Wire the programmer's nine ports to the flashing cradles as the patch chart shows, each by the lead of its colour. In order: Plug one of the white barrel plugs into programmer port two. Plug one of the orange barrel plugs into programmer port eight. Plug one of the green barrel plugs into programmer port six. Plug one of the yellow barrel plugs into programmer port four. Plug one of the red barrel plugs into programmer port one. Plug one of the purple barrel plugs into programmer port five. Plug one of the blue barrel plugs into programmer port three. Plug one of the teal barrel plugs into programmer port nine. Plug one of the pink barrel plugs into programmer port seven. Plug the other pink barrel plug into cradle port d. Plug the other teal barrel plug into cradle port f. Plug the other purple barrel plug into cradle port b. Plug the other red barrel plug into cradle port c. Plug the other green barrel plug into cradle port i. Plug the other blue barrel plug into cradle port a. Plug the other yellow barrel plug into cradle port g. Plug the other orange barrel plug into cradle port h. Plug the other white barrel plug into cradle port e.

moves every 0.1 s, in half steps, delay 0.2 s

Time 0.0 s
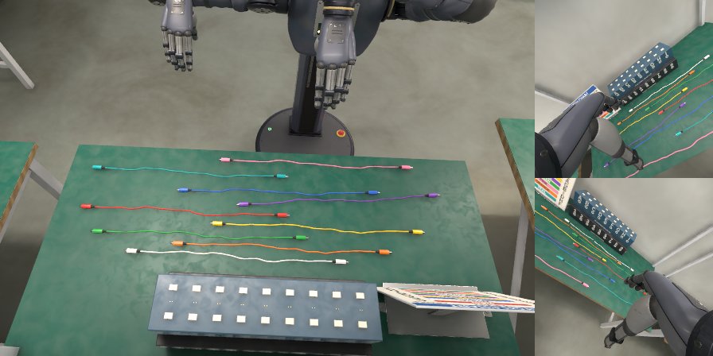C561 R452662440500600500493500400096t515488623i521606624m504606625r487607622l472604602e418666514 L531642391500600500507500600096t515512623i521394624m504394625r487393622l472396602e611615426

hold
R500496500 L500496500
R500486500e500486500 L500486500e500486500
R500472500e501472501 L500472500e500472500
R501460501e500462500 L501460501e500462500
R501452501e499456496 L501452501e499458501
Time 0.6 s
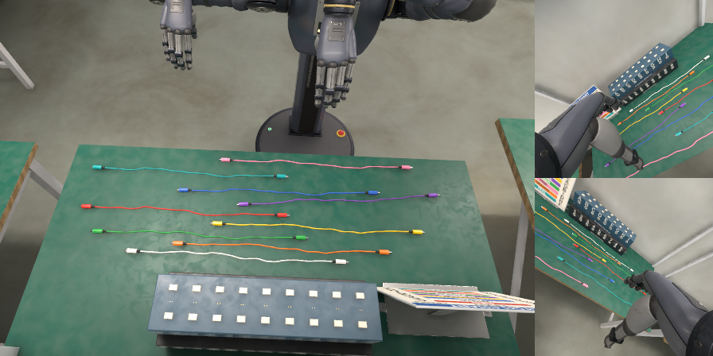C561 R452660440500600500493500400096t515488623i521606624m504606625r487607622l472604602e418665513 L531640391500600500507500600096t515512623i521394624m504394625r487393622l472396602e611614426

R500448500e499454496 L501448501e497454503
R500454500e500456497 L500454500e499456501
R500460500e500458500 L500460500e500458500
R503460500e500458500 L500460500e500460500
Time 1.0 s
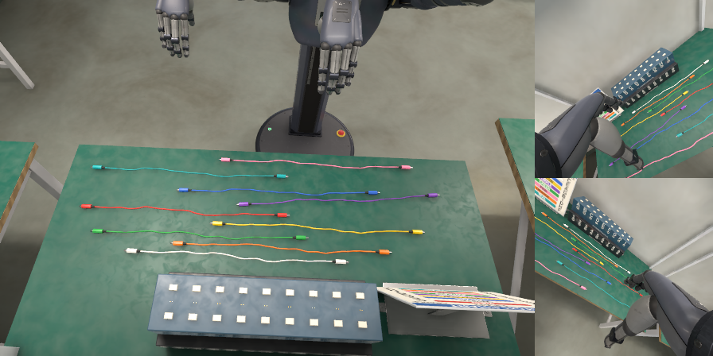C561 R452650440500600500493500400096t515488623i521606624m504606625r487607622l472604602e418656513 L531629391500600500507500600096t515512623i521394624m504394625r487393622l472396602e611605426

R503462500e500460500 L500462500e500460500
R500460500e500462500 L500460500e500460500
R500460500e500460500 L500460500e500460500
R500460500e500460500 L500460500e500460500
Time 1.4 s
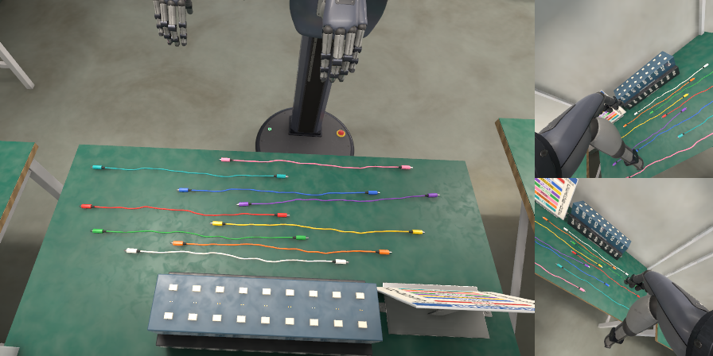C561 R452641440500600500493500400096t515488623i521606624m504606625r487607622l472604602e418647513 L531621391500600500507500600096t515512623i521394624m504394625r487393622l472396602e611596426

R500460500e500460500 L500460500e500460500
R500460500e500460500 L501458501e501460499
R501458501e500458500 L501458501e501458499
R501458501e500458503 L501460499e501458499
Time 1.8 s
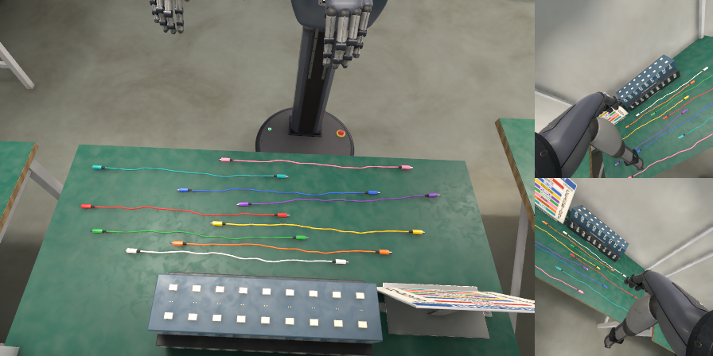C561 R452633440500600500493500400096t515488623i521606624m504606625r487607622l472604602e418638513 L531612391500600500507500600096t515512623i521394624m504394625r487393622l472396602e610587426

R500466500e501462507 L501468499e503460497
R500480500e501474507 L500480500e503472497
hold
hold
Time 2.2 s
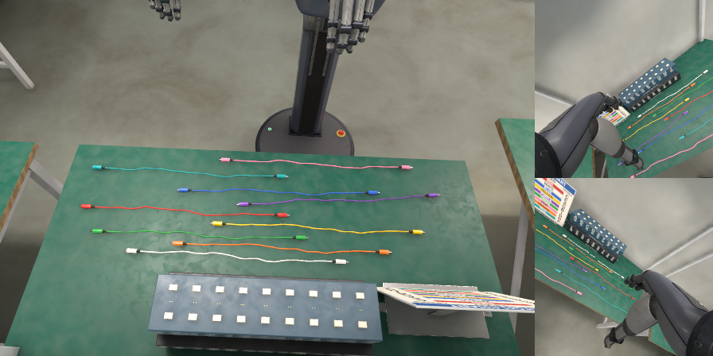C561 R452625440500600500493500400096t515488623i521606624m504606625r487607622l472604602e418630513 L531604391500600500507500600096t515512623i521394624m504394625r487393622l472396602e611578426

hold
hold
L501498501
B500500498
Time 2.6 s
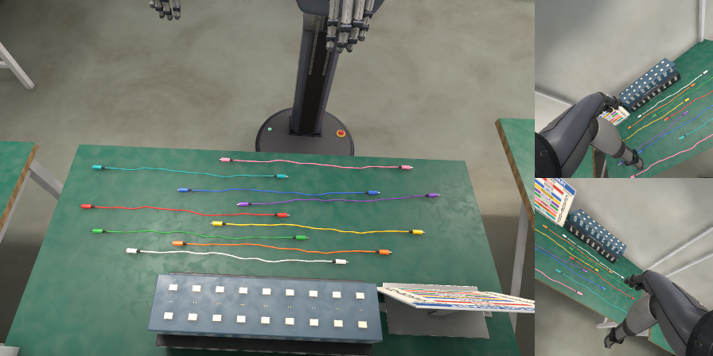C561 R452625440500600500493500400096t515488623i521606624m504606625r487607622l472604602e418628514 L531604391500600500507500600096t515512623i521394624m504394625r487393622l472396602e611577425

B500500490
B500500477
B500500462
R496500504 L494498503 B500500449
B500500439
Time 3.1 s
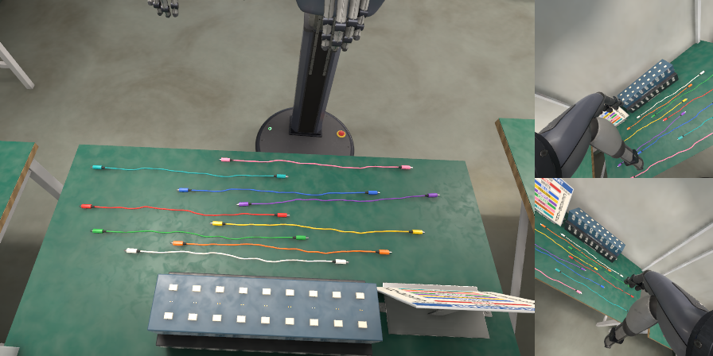C561 R450624443500600500490500400096t515488623i521606624m504606625r487607622l472604602e418628518 L528604392500600500510500599096t515512623i521394624m504394625r487393622l472396602e608577424

B500500431
L500500503 B500500427
R501498501 B500500425
B500500427
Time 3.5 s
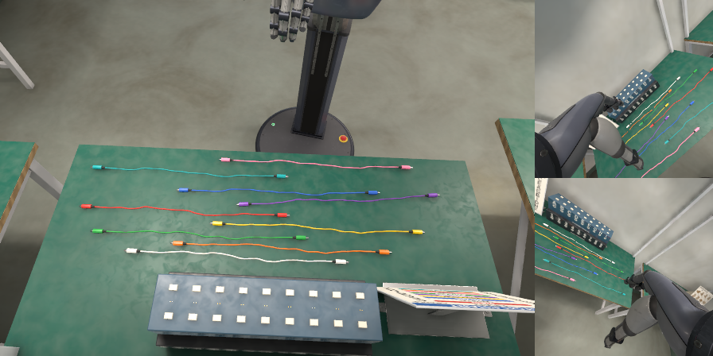C561 R438625463500600500473500404096t515488623i521606624m504606625r487607622l472604602e421629542 L506604399500600500527500596096t515512623i521394624m504394625r487393622l472396602e591577417

B500500432
B500500440
B500500451
R503500497 B500500463
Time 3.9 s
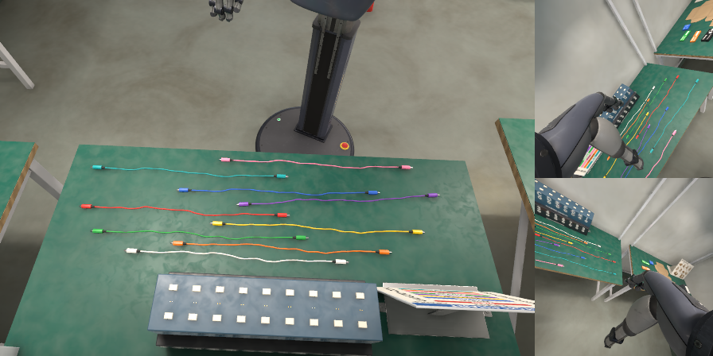C561 R430625490500600500453500412096t515488623i521606624m504606625r487607622l472604602e430629571 L482604413500600500547500588096t515512623i521394624m504394625r487393622l472396602e569577412

B500500477
R503498494 L504500496 B501500491
L503500494 B507500499
L503500494 B517500501
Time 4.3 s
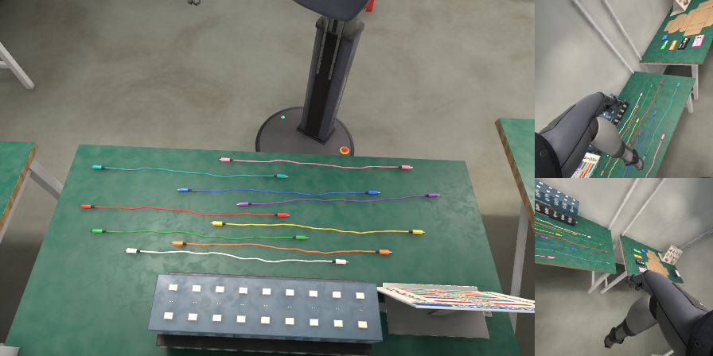C561 R428625505500600500443500418096t515488623i521606624m504606625r487607622l472604602e437629586 L471604423500600500557500582096t515512623i521394624m504394625r487393622l472396602e557577411

R497502494 B529500501
B540500501
B550500500
B557500499
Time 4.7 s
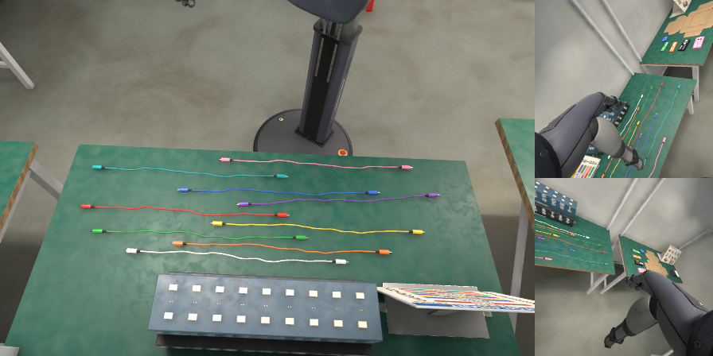C561 R425624501500600500443499418096t515488623i521606624m504606625r487607622l472604602e433628580 L468603418500600500557501582096t515512623i521394624m504394625r487393622l472396602e553577405

B562500499
B565500500
B567500500
B566500500
